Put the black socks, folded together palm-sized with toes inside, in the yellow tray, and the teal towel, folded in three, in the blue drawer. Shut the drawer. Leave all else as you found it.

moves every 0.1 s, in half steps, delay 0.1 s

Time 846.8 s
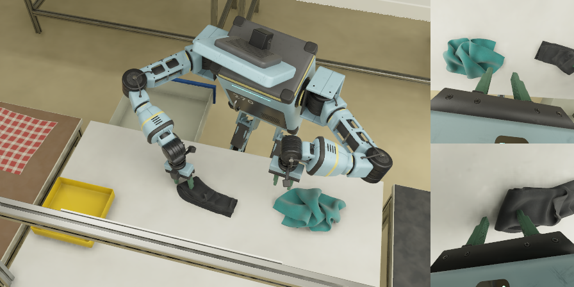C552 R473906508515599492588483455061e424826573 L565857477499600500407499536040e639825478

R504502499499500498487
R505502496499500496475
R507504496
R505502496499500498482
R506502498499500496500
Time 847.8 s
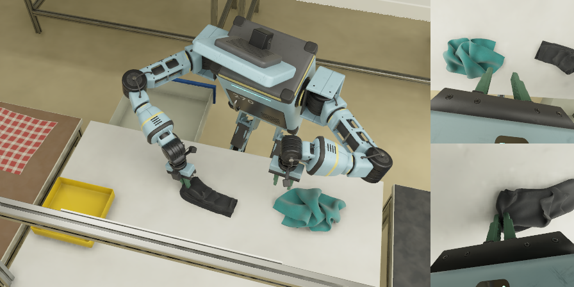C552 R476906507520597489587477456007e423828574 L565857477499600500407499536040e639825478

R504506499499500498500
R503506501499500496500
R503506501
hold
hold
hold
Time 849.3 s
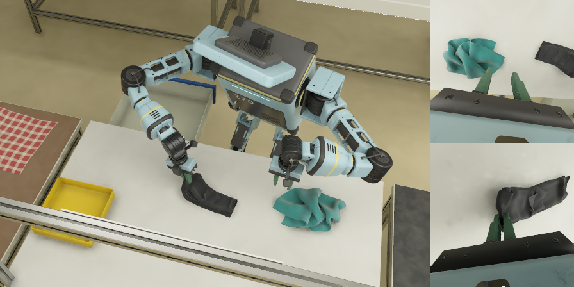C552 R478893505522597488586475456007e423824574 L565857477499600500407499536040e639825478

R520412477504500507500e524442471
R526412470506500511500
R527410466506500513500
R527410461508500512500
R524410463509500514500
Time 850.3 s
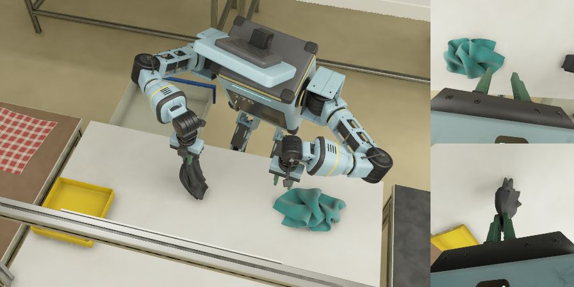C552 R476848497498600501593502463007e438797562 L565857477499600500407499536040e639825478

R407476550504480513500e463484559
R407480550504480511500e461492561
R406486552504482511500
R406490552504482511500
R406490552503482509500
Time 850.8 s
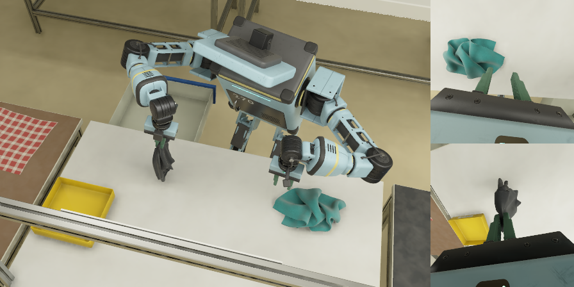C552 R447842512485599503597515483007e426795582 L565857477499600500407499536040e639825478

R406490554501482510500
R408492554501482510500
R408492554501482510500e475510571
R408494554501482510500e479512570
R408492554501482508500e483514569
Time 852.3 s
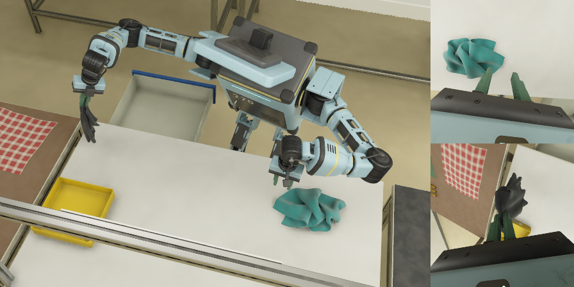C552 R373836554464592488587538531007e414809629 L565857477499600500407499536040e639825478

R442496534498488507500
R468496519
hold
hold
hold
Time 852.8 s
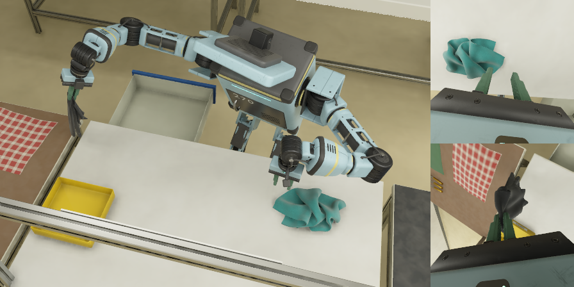C552 R363835560461591484583542536007e415811634 L565857477499600500407499536040e639825478

hold
hold
hold
hold
hold
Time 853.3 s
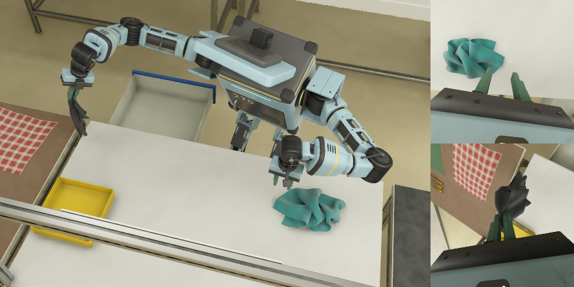C552 R363835560461591484583542536007e415811634 L565857477499600500407499536040e639825478

hold
hold
hold
hold
hold
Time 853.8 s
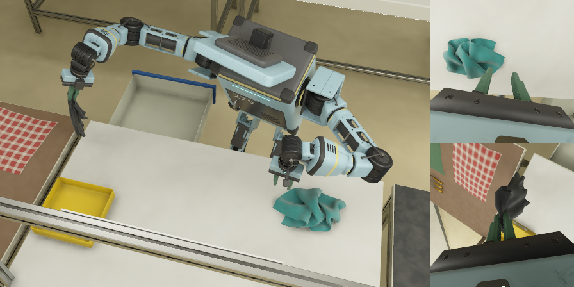C552 R363835560461591484583542536007e415811634 L565857477499600500407499536040e639825478

hold
hold
hold
hold
hold
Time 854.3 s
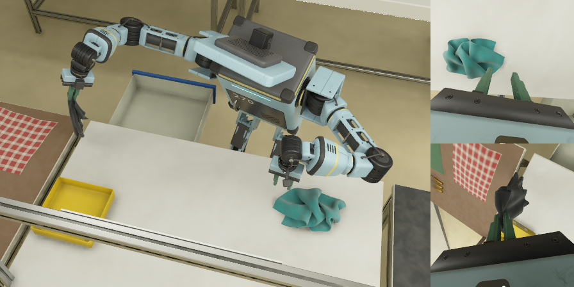C552 R363835560461591484583542536007e415811634 L565857477499600500407499536040e639825478

hold
hold
hold
hold
hold
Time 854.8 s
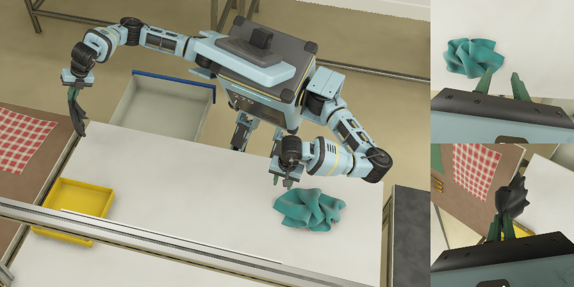C552 R363835560461591484583542536007e415811634 L565857477499600500407499536040e639825478

hold
hold
hold
B501500502
B505503512
B513508528
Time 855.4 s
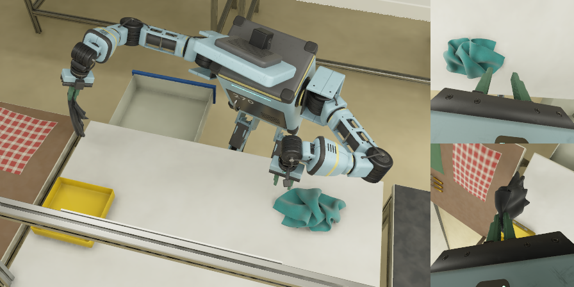C552 R363835558461591484583542537007e415811634 L565857477499600500406499535040e639825478

B521513545
B527516557
B529518561
B527517558
B522514549
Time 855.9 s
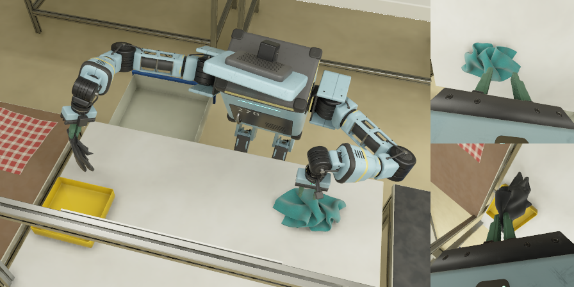C552 R375835507465591477575542552007e412811596 L589857465499600500401499517040e659825481

B515509533
B507504515
hold
hold
hold
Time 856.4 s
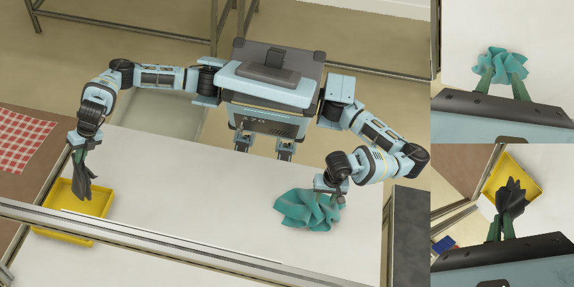C552 R384835486467591475570542558007e413811572 L600857462499600500400499509040e672825484

hold
hold
hold
hold
hold
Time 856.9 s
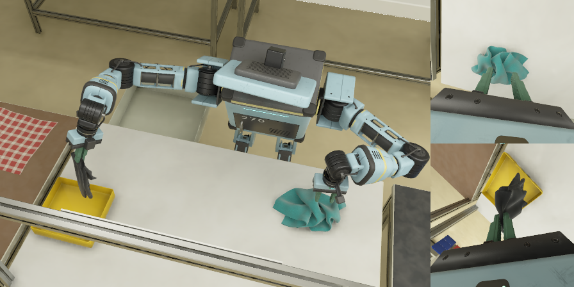C552 R384835486467591474570542558007e413811572 L600857462499600500400499509040e672825484

hold
hold
hold
hold
hold
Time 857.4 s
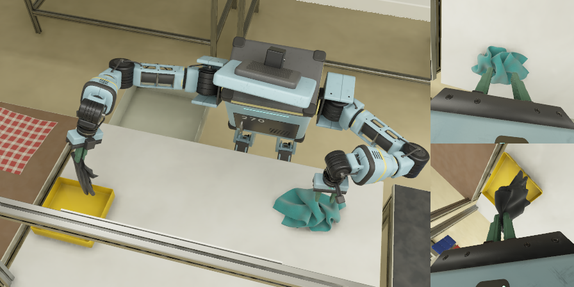C552 R384835486467591474570542558007e413811572 L600857462499600500400499509040e672825484

hold
hold
hold
hold
hold
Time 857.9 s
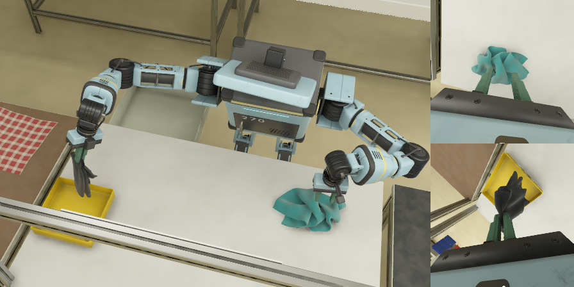C552 R384835486467591474570542558007e413811572 L600857462499600500400499509040e672825484

hold
hold
hold
hold
hold
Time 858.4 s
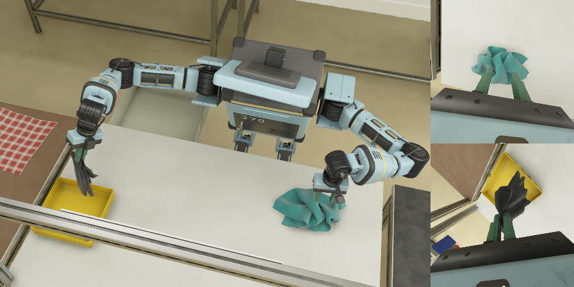C552 R384835486467591474570542558007e413811572 L600857462499600500400499509040e672825484

hold
hold
hold
hold
hold
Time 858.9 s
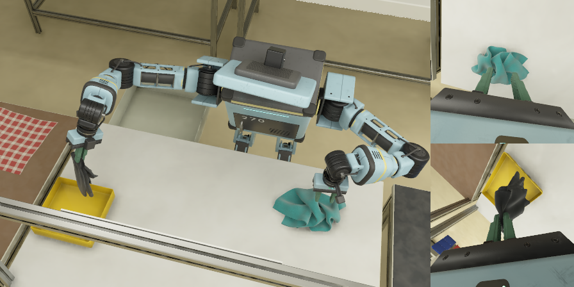C552 R384835486467591474570542558007e413811572 L600857462499600500400499509040e672825484

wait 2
R495532497498498501500
R488564496496498501500
R483582493495498504500
R484582489494498506500
R480580485494500508500
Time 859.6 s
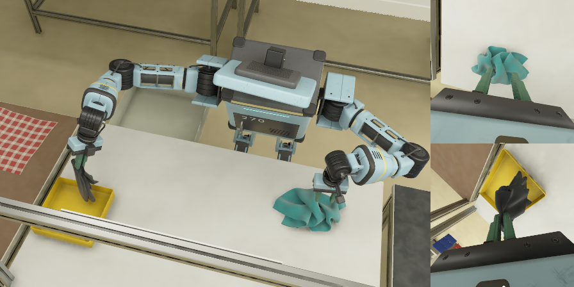C552 R382846485466590472569544557007e412815575 L600857462499600500400499509040e672825484

R474574479492500509500
R463568470492500509500
R452560463492500509500
R447550454492500509500
R444546453492500509500e503496451
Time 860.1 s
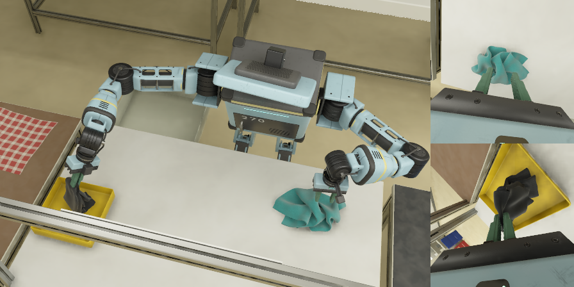C552 R373866478459585466565553554007e412820572 L600857462499600500400499509040e672825484

R444544453492500509500
R446540457494500508500
R472540478
R503538501502498499500
R528530522504498494500
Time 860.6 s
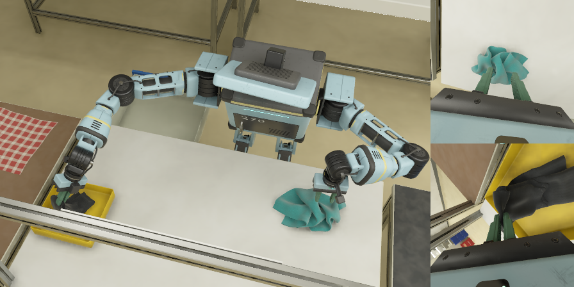C552 R360879467454581463562559552007e414821559 L600857462499600500400499509040e672825484

R537520530506500492500
R524510522
hold
R502500499
hold
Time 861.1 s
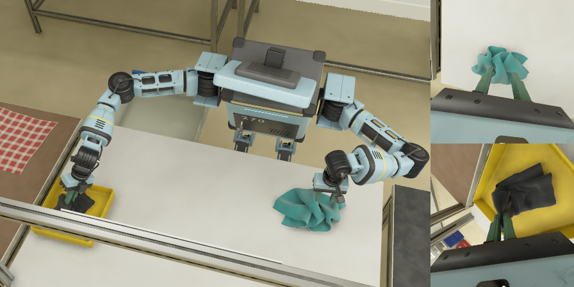C552 R366884473458584465564555554007e413822564 L600857462499600500400499509040e672825484

hold
hold
hold
R515512520501500497500
R530522541
R535528549501500497500
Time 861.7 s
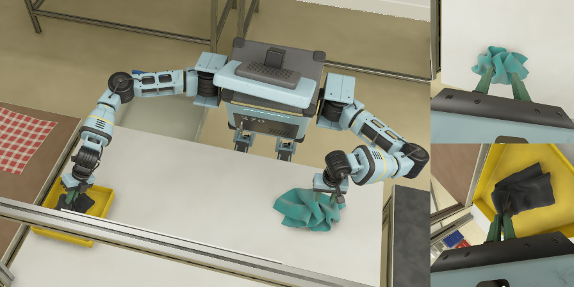C552 R368885474459584466565554554007e413823565 L600857462499600500400499509040e672825484

R534530546503500495500
R528536535
R523538524503500497497
R518538517
R515536512501500497518
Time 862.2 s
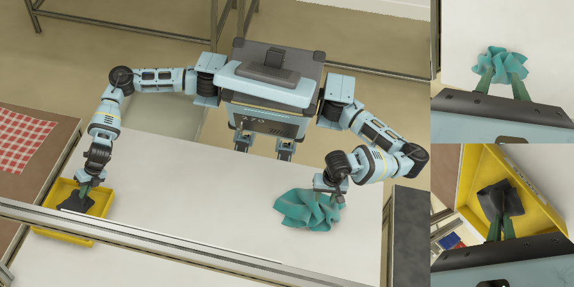C552 R376893485461586467566551555007e412825576 L600857462499600500400499509040e672825484

R512520511
R511500509502500499523
R515472512500500500500
R520450517500500500503
R526428523503500497500
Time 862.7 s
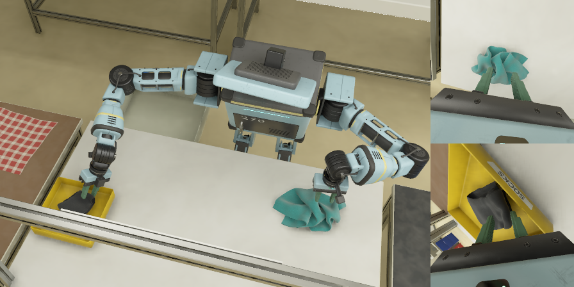C552 R380896488462587468567550555036e412826579 L600857462499600500400499509040e672825484

R532414527506500494500
R535422529512500485500
R535436529519500475500
R532452525524500471500
R528460522524500471500
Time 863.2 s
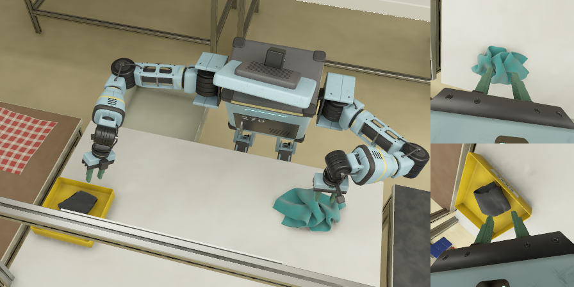C552 R388876495471593476572538559039e412825586 L600857462499600500400499509040e672825484

R528464522524500471500e497480472
R528464522522500472500e499478471
R525470517520500477500e500482475
R517480513515500482500e499490479
R511488507509500489500e500494487
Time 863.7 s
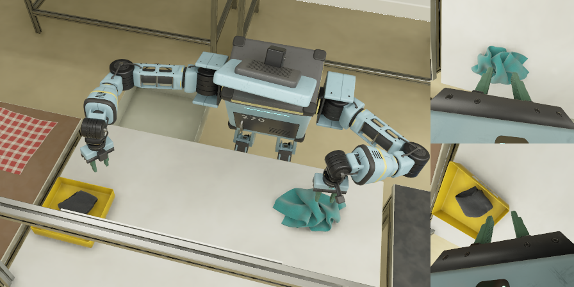C552 R395866501496600496577506563039e412820579 L600857462499600500400499509040e672824484

hold
hold
hold
B499501500
B497506500
R500498500 B494512499
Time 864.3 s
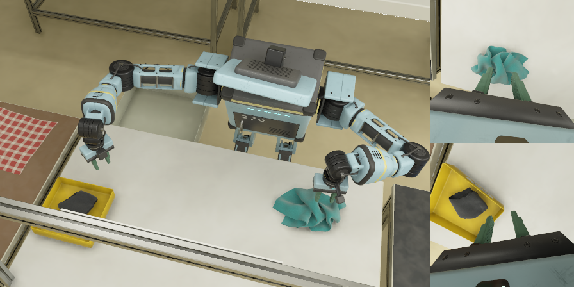C552 R397864502501600500577500564039e412819578 L600857462499600500400499509040e672824484

B491518499
B488523499
B486528499
B485532499
B483534499
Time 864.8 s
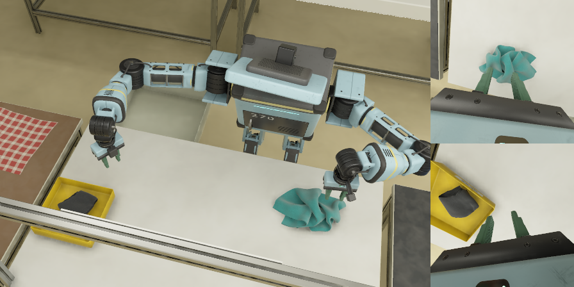C552 R408864505501600500577500563039e424819581 L611857465499600500400499509040e683824486

B483534499
B483534498
B483533498
B484531499
B486528499
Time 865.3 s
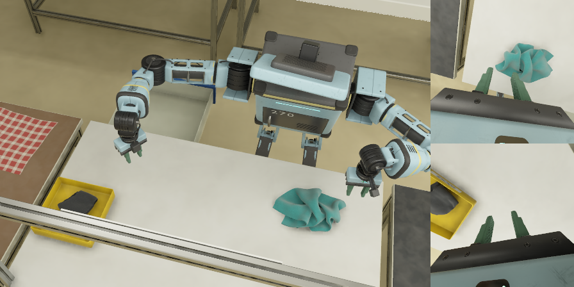C552 R428864511500600500578500563039e444819586 L631857469499600500400499510040e703824490

B489524499
B491518499
B494512500
B497506500
hold
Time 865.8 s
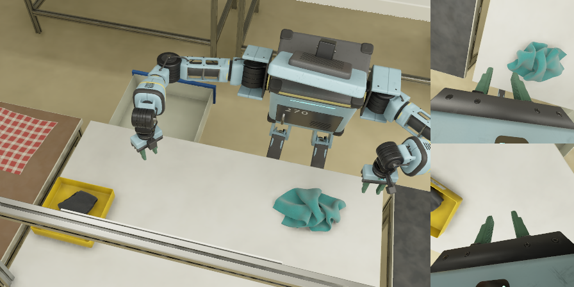C552 R441864514500600500578500563039e457819589 L644857472499600500400499510040e716824493

hold
R521506487500494500500 L473514502500490500500
R546508472500488500500 L448530509499478498500
R560512463500484500500 L432542510501470497500
R565514460500482500500 L425546508501466497500
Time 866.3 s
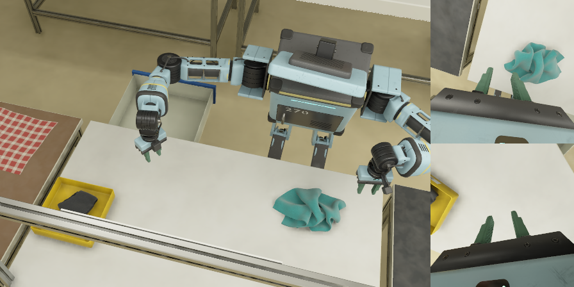C552 R446865511500600500575500566039e457819587 L639860473500600499400500502040e711825490

R568514457500480500500 L419548510499466498500
R568514458500480500500 L420546512499466498500
R568514458500480500500 L420546512500464500500e425518470
R568512458500480500500e506488456 L419546510500464500500e424518474
R568514457500480500500 L420546512501466497500e424524479
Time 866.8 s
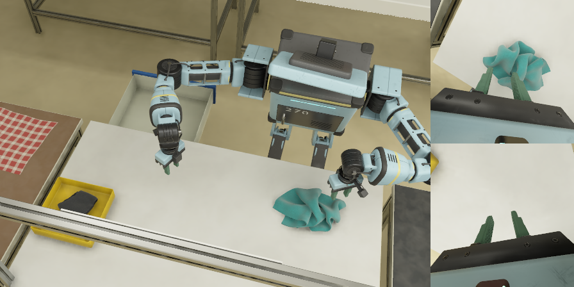C552 R464869500500600500562500579039e458818577 L617873476502600500405502469040e692831479

R568514457499482498500 L422548511501466497500e421526484
R570516458499482498500 L419548510500464500500e423528490
R568514458500480500500 L420546512500464500500e422526494
R570512458500480500500 L420546512502466499500
R568514458500480500500 L421548509502466499500
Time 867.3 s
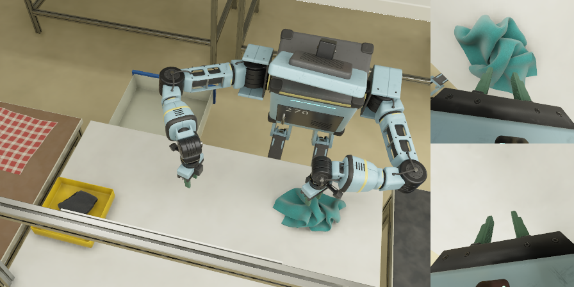C552 R484873489500600500546500589039e462816563 L595886478504600503421505439040e670838475

R567514459498480501500 L422546511502466499500
R565512460498482501500 L423544511502466499500
R556510465499486498500 L435538509500472500500
R544510473499488498500 L451530506500478500500
R523504486500492500500 L473514502
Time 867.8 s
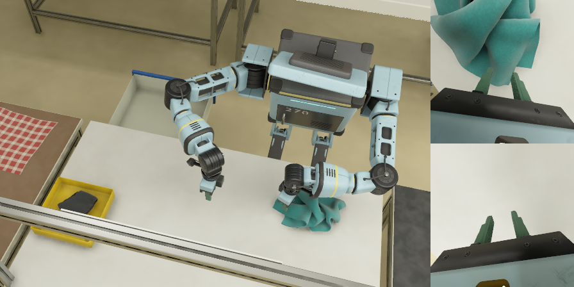C552 R501876478500600500530500595039e468816548 L574898481504600506443507418040e649846478

R507502496 L492504501
hold
L501500502
L496502501
L484508503500506500500e486496502
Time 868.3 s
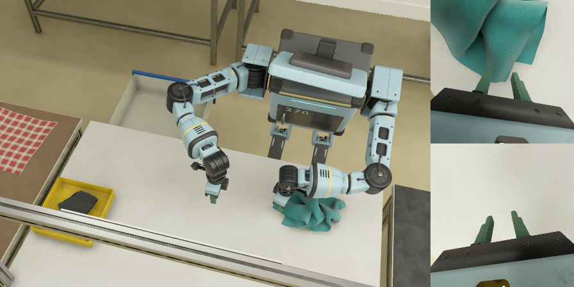C552 R504877476500600500527500596039e470816545 L571900481504600506447507415040e646847479

L474514504501512502500
L480510502
hold
L500500500498500501500
hold
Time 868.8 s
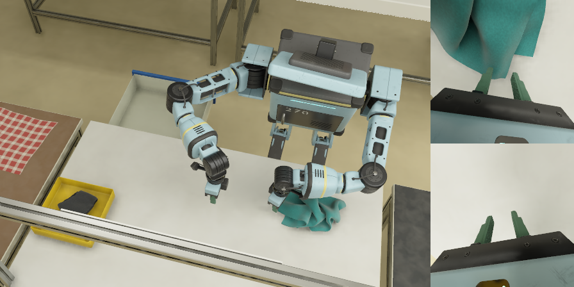C552 R504877476500600500527500596039e470816545 L567902482504600506443507418040e642847480

hold
hold
L499504498
L500510500
L500512500
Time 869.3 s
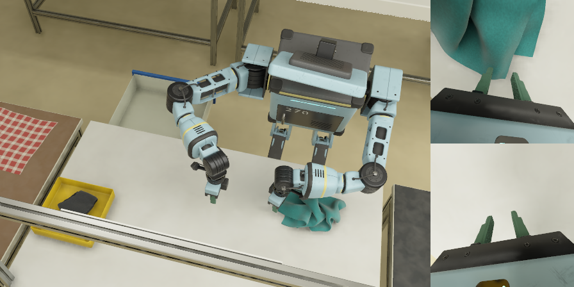C552 R504877476500600500527500596039e470816545 L567903482503600505443506418040e642847480

L500512500
L500512500500502500500
L500510500
L499510498
L500512500
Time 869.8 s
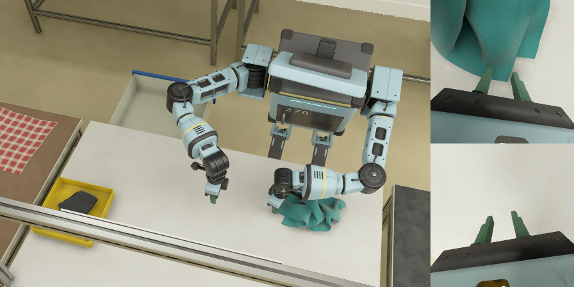C552 R504877476500600500527500596039e470816545 L567906482503600505442506419040e642849480

L500512500
L500500500
hold
hold
hold
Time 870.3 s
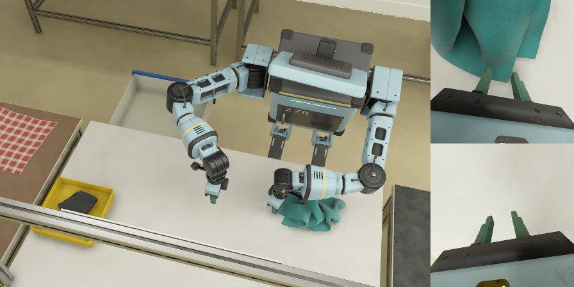C552 R504877476500600500527500596039e470816545 L567906482504600506442507419040e642849480

hold
hold
L502502499498500501490
L502504499496500501490
L500504500496500501490
L499504498497500503490
